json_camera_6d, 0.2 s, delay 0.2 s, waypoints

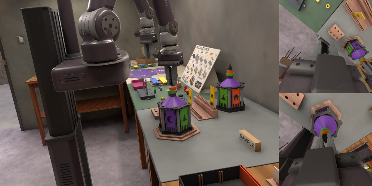R 138 -46 1028, 11 96 27, 86 5 -51, 14. L 58 -197 1318, 11 96 27, 62 15 -77, 26. Base. Camera 475, -11 -96 -27
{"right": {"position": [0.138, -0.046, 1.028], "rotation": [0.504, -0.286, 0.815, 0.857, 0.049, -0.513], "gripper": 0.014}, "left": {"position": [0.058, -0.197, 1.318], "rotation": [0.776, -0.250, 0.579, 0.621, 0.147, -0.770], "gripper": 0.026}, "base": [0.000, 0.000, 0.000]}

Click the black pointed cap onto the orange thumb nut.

{"right": {"position": [0.138, -0.041, 1.029], "rotation": [0.505, -0.277, 0.818, 0.858, 0.051, -0.512], "gripper": 0.000}, "left": {"position": [0.059, -0.196, 1.318], "rotation": [0.773, -0.252, 0.582, 0.625, 0.148, -0.766], "gripper": 0.026}, "base": [0.000, 0.000, 0.000]}
